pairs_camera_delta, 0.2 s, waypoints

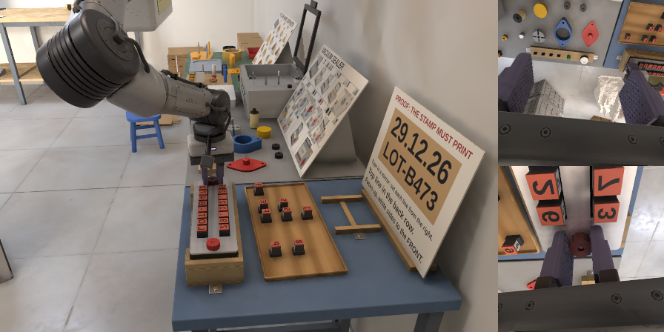R -84 27 924, 0 88 48, -98 10 -18, 22. L 135 -438 995, 0 88 48, 3 47 -88, 94. Base. Camera 546, 0 -88 -48

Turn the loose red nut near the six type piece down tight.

R: position x=+0 y=+0 z=+0 rotation rx=+0.0 ry=+0.8 rz=+0.4 grip=+15 | L: position x=+0 y=+0 z=+0 | base forward=+0 left=+0 turn_left=+0.0
